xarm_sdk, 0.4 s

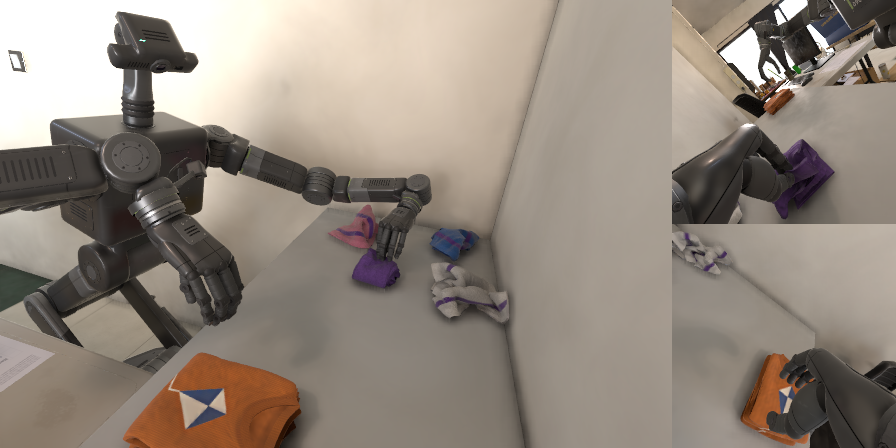R 478 -230 963, 0 0 -100, 100 8 0, 50, tips 15 14 124, 21 79 125, 4 79 125, -12 79 122, -28 81 110. L 583 266 860, -4 -36 -93, 9 93 -37, 0, tips 14 -36 124, 17 -49 125, 5 -48 126, -13 -47 121, -28 -49 110. Base. Camera 827 -562 1304, -38 83 -40, 89 45 9
right.set_servo_cartesian([477.9, -229.8, 962.9, -179.9, -0.1, 94.7])
right.set_gripper_position(440)
right.move_thumb(15.3, 14.4, 124.4)
right.move_index(21.1, 79.1, 125.2)
right.move_middle(3.8, 79.1, 125.2)
right.move_ring(-12.5, 79.3, 121.8)
right.move_little(-27.9, 81.5, 109.6)
left.set_servo_cartesian([583.0, 266.2, 860.0, -158.6, -0.3, 174.4])
left.set_gripper_position(0)
left.move_thumb(13.6, -35.8, 124.0)
left.move_index(17.5, -49.2, 125.0)
left.move_middle(5.0, -48.5, 126.1)
left.move_ring(-12.7, -47.1, 121.4)
left.move_little(-28.0, -49.4, 109.6)
base.move(0.0, 0.0, 0.0)

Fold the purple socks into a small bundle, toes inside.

right.set_servo_cartesian([478.0, -229.9, 962.9, -179.9, -0.1, 94.7])
right.set_gripper_position(439)
right.move_thumb(15.0, 13.8, 124.6)
right.move_middle(3.9, 78.7, 125.1)
right.move_ring(-12.4, 78.7, 121.9)
right.move_little(-27.8, 81.6, 109.5)
left.set_servo_cartesian([584.3, 270.1, 850.2, -158.1, -0.3, 173.9])
left.move_thumb(17.5, -59.4, 114.9)
left.move_index(19.6, -35.4, 118.9)
left.move_middle(4.9, -40.6, 121.5)
left.move_ring(-12.6, -47.8, 121.1)
left.move_little(-28.0, -49.8, 109.6)
base.move(-0.1, 0.0, 0.0)
